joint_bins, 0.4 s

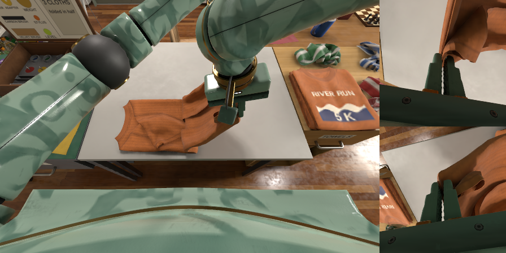R joints 117 22 -106 125 139 -110 135, 336 -116 1025, 0 -30 -95, 1 95 -30, 5. L joints 82 -11 -56 55 103 -116 95, 544 -117 1025, 2 -29 -96, 2 96 -29, 5. Torso joints 328. Base. Head 0 63. Camera 133 -1 1344, 45 0 -89, 0 -100 0

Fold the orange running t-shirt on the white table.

128 128 128 128 128 128 128 16 128 128 128 128 128 128 128 16 128 128 59 128 128 128
